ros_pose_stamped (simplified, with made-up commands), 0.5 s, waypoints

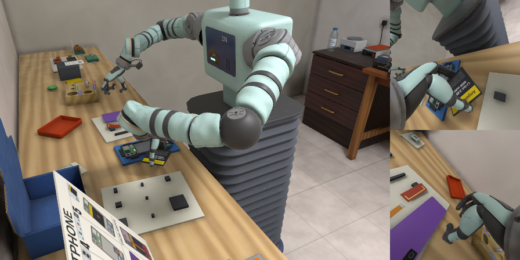R 389 -330 100, -1 0 -100, 100 0 -1, 25, tips 13 13 91, 14 64 92, 5 37 62. L 374 112 55, 0 0 -100, 65 76 1, 78, tips 13 4 104, 18 -86 105, 4 -86 105. Base. Camera 625 878 585, -39 -78 -49, -89 45 -1
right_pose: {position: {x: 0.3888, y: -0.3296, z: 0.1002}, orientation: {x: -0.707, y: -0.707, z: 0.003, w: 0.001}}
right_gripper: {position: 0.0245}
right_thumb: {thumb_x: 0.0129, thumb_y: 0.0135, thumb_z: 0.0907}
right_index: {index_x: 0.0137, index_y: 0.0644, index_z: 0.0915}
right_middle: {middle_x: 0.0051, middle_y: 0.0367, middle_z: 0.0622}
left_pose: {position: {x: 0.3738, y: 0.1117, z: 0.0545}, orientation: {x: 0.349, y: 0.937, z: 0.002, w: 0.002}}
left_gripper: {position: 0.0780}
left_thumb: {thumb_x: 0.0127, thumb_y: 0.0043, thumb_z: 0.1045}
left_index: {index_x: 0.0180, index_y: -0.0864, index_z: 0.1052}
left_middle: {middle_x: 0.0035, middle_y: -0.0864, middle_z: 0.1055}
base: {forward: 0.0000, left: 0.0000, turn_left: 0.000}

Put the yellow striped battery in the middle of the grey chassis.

right_pose: {position: {x: 0.3888, y: -0.3301, z: 0.1000}, orientation: {x: -0.707, y: -0.707, z: 0.003, w: 0.001}}
right_gripper: {position: 0.0246}
right_thumb: {thumb_x: 0.0129, thumb_y: 0.0134, thumb_z: 0.0908}
right_index: {index_x: 0.0134, index_y: 0.0646, index_z: 0.0923}
right_middle: {middle_x: 0.0058, middle_y: 0.0367, middle_z: 0.0623}
left_pose: {position: {x: 0.3663, y: 0.0258, z: 0.0545}, orientation: {x: 0.618, y: 0.786, z: 0.002, w: 0.001}}
left_gripper: {position: 0.0629}
left_thumb: {thumb_x: 0.0137, thumb_y: -0.0108, thumb_z: 0.1055}
left_index: {index_x: 0.0177, index_y: -0.0769, index_z: 0.1080}
left_middle: {middle_x: 0.0035, middle_y: -0.0804, middle_z: 0.1061}
